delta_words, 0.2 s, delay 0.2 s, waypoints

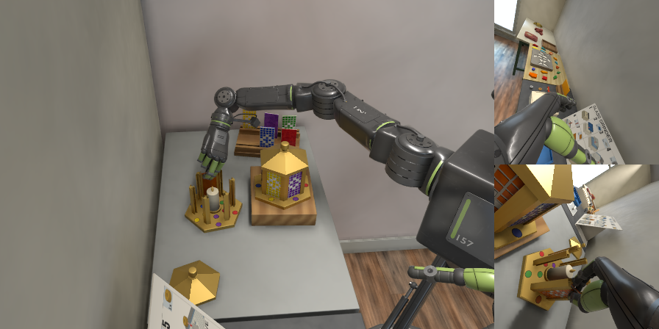R -113 875 978, -43 89 -15, 14 -10 -98, 2, tips 16 36 125, 25 51 126, 6 54 125, -10 43 56, -22 42 51. L 227 508 302, -92 38 7, 1 -16 99, 96, tips 15 12 123, 21 -106 124, 4 -106 125, -13 -107 122, -28 -104 102. Base. Camera 985, 0 65 76, 100 0 0

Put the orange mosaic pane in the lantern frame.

R up 3 tipaway 1 open 6t500496500i499505501m500505500r500500500l501499502 L right 1 tipaway 0 B500500500
